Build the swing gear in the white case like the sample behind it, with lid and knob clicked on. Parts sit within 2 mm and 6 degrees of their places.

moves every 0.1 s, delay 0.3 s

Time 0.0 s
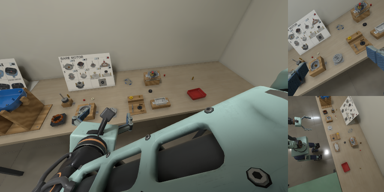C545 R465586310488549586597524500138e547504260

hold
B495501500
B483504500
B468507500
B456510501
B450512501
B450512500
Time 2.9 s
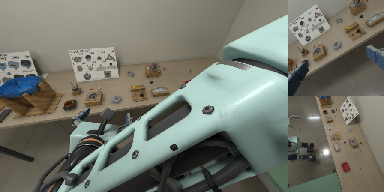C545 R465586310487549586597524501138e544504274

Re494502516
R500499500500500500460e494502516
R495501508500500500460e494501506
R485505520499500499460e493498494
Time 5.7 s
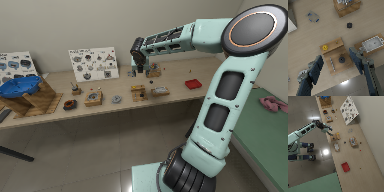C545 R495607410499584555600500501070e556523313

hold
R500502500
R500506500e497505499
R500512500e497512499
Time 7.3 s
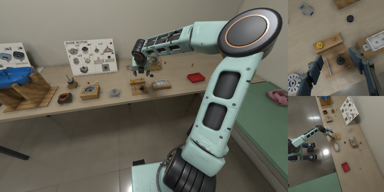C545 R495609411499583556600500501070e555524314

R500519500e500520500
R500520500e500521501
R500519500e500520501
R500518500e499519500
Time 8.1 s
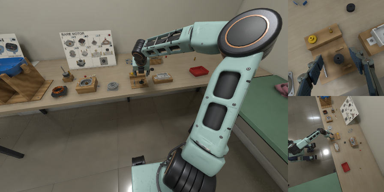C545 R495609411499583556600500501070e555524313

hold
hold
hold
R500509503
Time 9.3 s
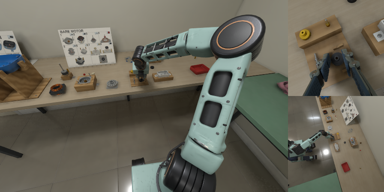C545 R494618413500583555600500501024e554526319

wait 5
R501500501
hold
hold
hold
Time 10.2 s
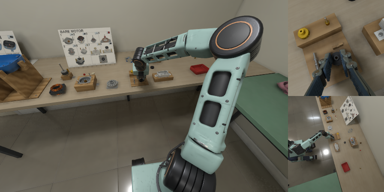C545 R495618413499583555600500501024e554526319

R500500500500500500476
hold
hold
hold
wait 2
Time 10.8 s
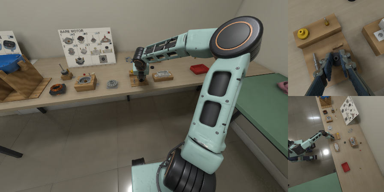C545 R495618413499583555600500501011e554527319

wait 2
R503484501
R508469502
R521464504
R535468507
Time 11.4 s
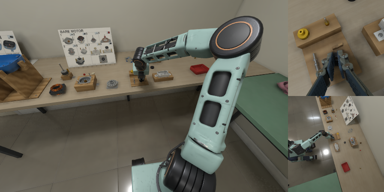C545 R495618413499583555600500501011e554527319

R546477510e523497482
R552488511
R553497511
R553500511
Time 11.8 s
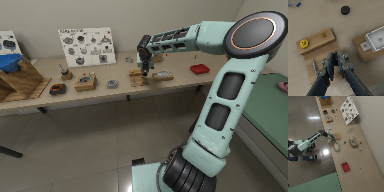C545 R506603415499583555600500501011e563523310

R546503510
R540505509
R528507506
R516510504
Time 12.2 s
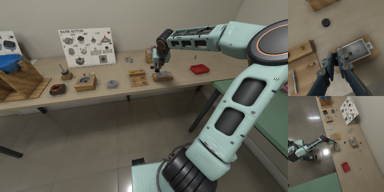C545 R529602420499584555600500501011e574528306

R508507502
R502503500
hold
hold
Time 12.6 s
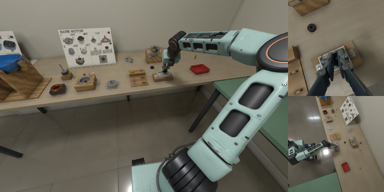C545 R540605422499583555600500501011e578530306

hold
R500501502
R500502504
R500503503
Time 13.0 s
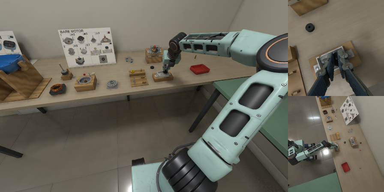C545 R540605422499583555600500501011e578530306

R500503501
R500503500
R500503500
R500504500
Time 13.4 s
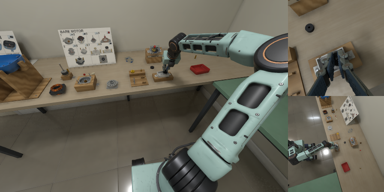C545 R540606423499584555600500501011e578531307

R500505499
R500506499
R500506500
R500504500
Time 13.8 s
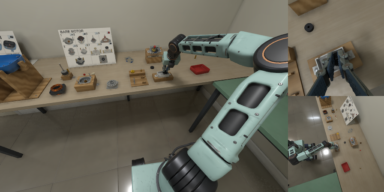C545 R540608423500583555600500501011e578531308

R500505500
R500505500
R500504500
hold
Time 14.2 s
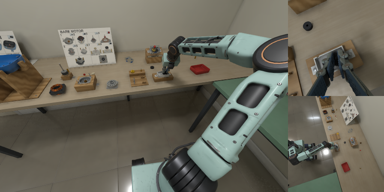C545 R540610423499583555600500501011e578532308

hold
R500501500500500500514
R500500500500500500506
hold
hold
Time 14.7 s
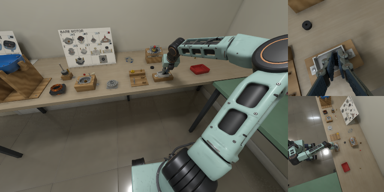C545 R540611423499583555600500501011e578532308

hold
hold
R500493500
R498485500500500500527
R489480502
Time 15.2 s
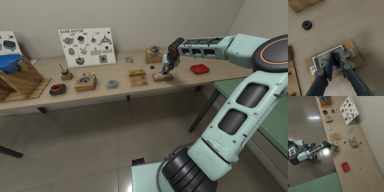C545 R540611423499583555600500501017e578532308

R477481504500499500500
R462485506501497500500e482495511
R453490508501495500500e478496516
R448494509501494500500
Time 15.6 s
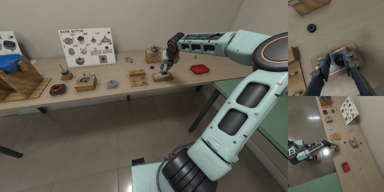C545 R535604424499583555600500502043e576530309

R447497509501494500500
R448499508501495500500
R448500509502495501500
R448501509502495501500
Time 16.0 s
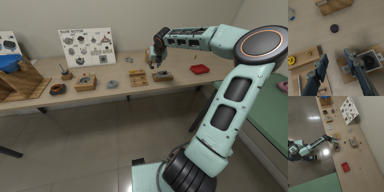C545 R513601428495583556599500510044e566531317

R448501508501495500500
R454502507501495500500
R461503506
R474505505501498500500
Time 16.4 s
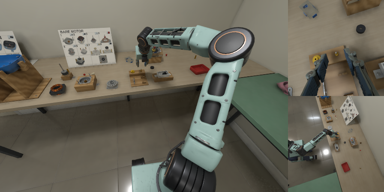C545 R490601431490582556598500517044e555534327

R483507503
R493505501
hold
hold
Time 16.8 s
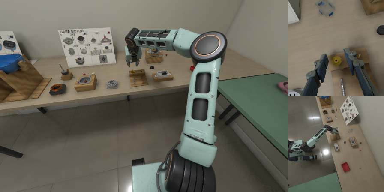C545 R477603434488582557598499521044e547537332

hold
R501510500500500501482
R501520500
R501521500
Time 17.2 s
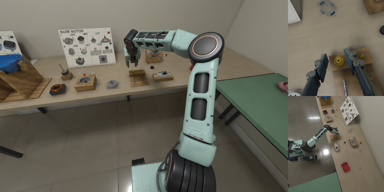C545 R477604433488581557598499521044e547538332

R500515499
R500508499
R500503500
hold
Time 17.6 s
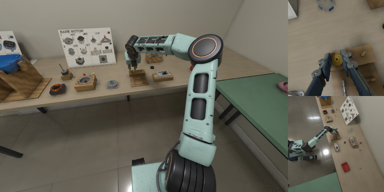C545 R477611433487581557598500521026e548540333

hold
R500500500500500500474
hold
hold
hold
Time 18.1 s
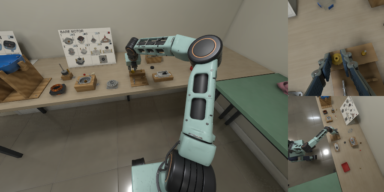C545 R477612433487581557598500521025e548540334

hold
hold
hold
hold
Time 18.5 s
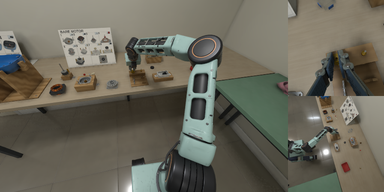C545 R477612433487581557598500521013e548540334

R500492500
R502483500
R509477498500502499500e501489490
R519476496500504500500e505485486
R532479493500508500500
R544486492500512500500
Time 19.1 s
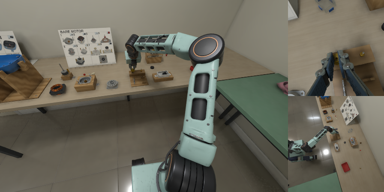C545 R478606433488581557598500520013e548537331

R548493490500513500500
R549496490499513500500
R550499490499514500500
R549501490499514499500
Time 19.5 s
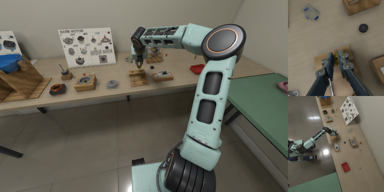C545 R496599429497581559600500504013e554530322

R548502490500513499500e507488481
R547504491500512500500e506489482
R543507491500511500500
R534509493499508500500
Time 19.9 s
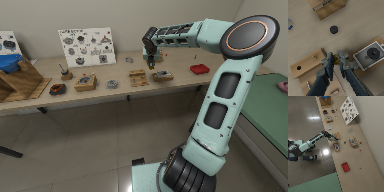C545 R517599425509581558599500484013e559524313

R521511496499504499500
R511513498
R505509499
hold
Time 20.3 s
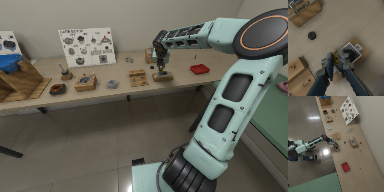C545 R532603422516581556596500473013e562523309

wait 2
R499500500
R499501500
R499502500
R500502500
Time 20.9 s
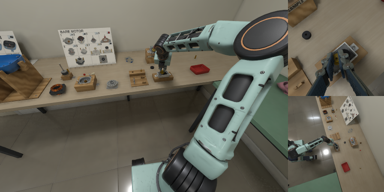C545 R534605422516581556596500473013e563523309

R500503500
R500503500
R500504500
R500504500
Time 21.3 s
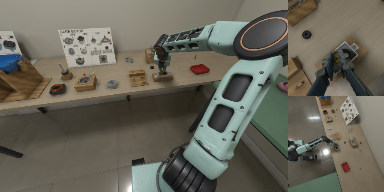C545 R533606422516581556596500473013e563523309

R500504500
R500504500
R500503500
hold
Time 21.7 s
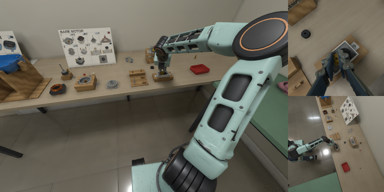C545 R533608422516581556596500473013e563524310

hold
R500501500500500500514
R500500500500500500506
hold
hold
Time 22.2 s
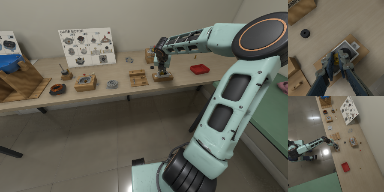C545 R533609422516581556596500473013e563524310

hold
hold
hold
hold
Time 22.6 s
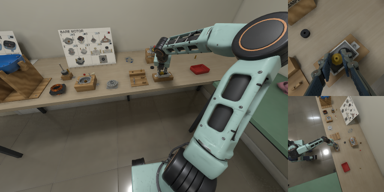C545 R533609422516581556596500473026e563524310

R500493500
R498485499500500500525
R490482496500499500500
R479483492501498500500
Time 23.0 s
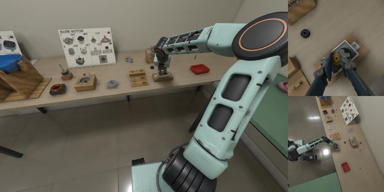C545 R533608422516581556596500473019e563523310

R467487486502494500500
R457492482502491500500e488488489
R454496481502489500500e486489490
R452498481502489500500
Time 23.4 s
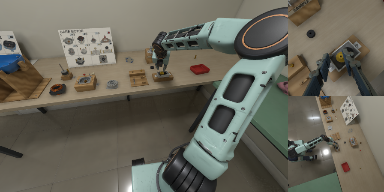C545 R527601419515581557597500475044e560520306

R451501480502489500500
R452504480502489500500
R453508481502488500500
R456512482502489500500
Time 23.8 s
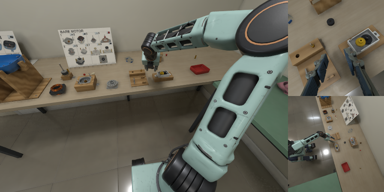C545 R506599411505578562600500491044e554516303

R465519486502491500500
R476522490501494500500
R486522494500496501500
R494519497
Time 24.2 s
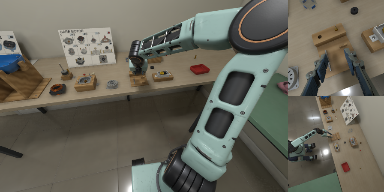C545 R487603403496576565600500507044e549515304

R499510499e496501503
R500503500500500500500e497499499
hold
R501500500
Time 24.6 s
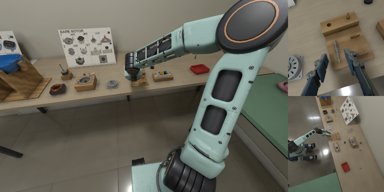C545 R481612400492576565599500512044e548517308

R501502500500500500474
R501510501
R502518502500499500500
R501519501
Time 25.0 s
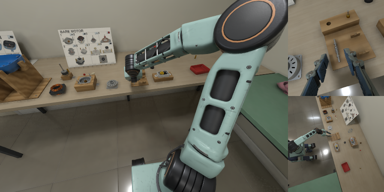C545 R481612400492575565599500512044e547517308

R501515500
R500508500
hold
hold
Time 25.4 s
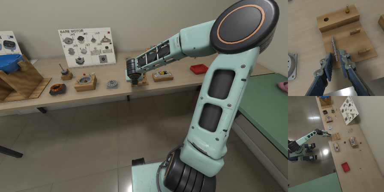C545 R482619401492575565599500513018e548519312

R500500500500500500482
hold
hold
hold
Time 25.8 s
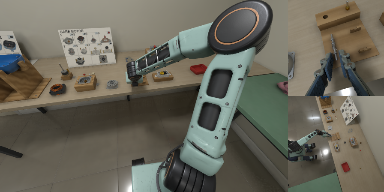C545 R482620401492575565599500513016e548520312

hold
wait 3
R502486501
R506472503
R517466506500499500500
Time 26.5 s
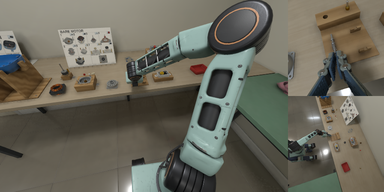C545 R482620401492575565599500513005e548520312

R529468511
R538476513500499500500e521496480
R544485514500499500500e524500484
R548493512500499500500e527504487
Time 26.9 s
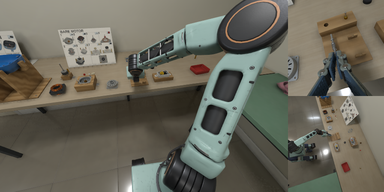C545 R487609403491575565599500514005e553516304

R549498509500499500500e529506488
R548501506500499500500e530508488
R547503505500499500500e529510488
R542504505
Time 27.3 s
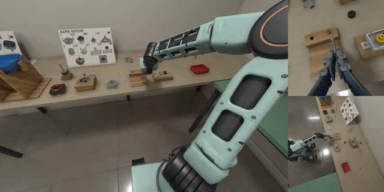C545 R507603408490576565599500515005e565517297

R534506506501499500500
R522509505
R512511503500500499500
R505508501
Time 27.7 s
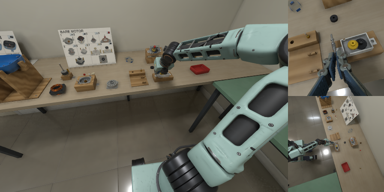C545 R526605410488576564599501517005e576522294

hold
hold
hold
hold
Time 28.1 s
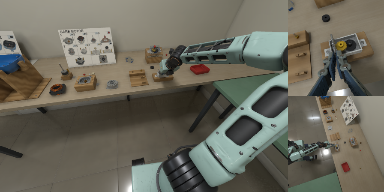C545 R531608411489575565598500518005e578523294

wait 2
R500501501
R500503501
R499504500
R499504499
R500503500
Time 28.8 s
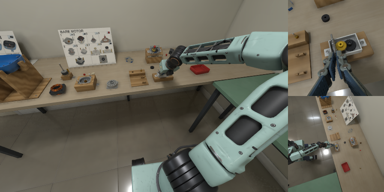C545 R531609412489575565598500517005e578523295

R501503500
R501504500
R500504500
R500503500
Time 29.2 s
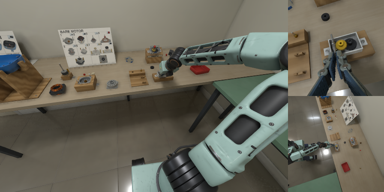C545 R531610412489575565598500518005e577523295

hold
hold
R500500500500500500514
R500500500500500500512
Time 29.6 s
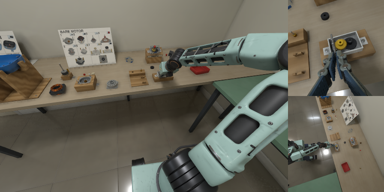C545 R531611412489575565598500517005e577523296

hold
hold
hold
hold
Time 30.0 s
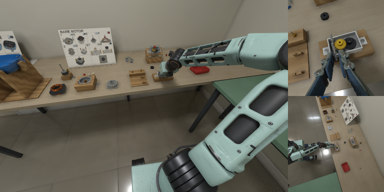C545 R531611412489575565598500517018e577523295

hold
R500493500
R499485501500500500522
R493480505499501500500
R485480511499502500500
R473483518498505500500
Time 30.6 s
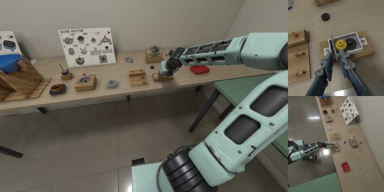C545 R531608412489575565598500517018e577523294

R465488523497507500500
R460494526497508500500
R461498527497509500500
R461499526498508500500
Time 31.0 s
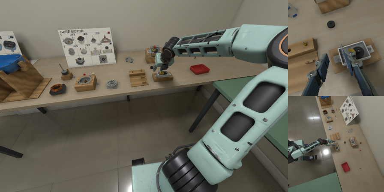C545 R520601419493578563599500511040e570523303

R461501526498508499500
R466502523498507499500
R473503518499504500500
R482505513500502500500
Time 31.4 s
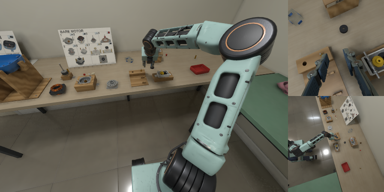C545 R503601431501581559600500498040e555529321

R489507508
R495505504
R499502501
hold
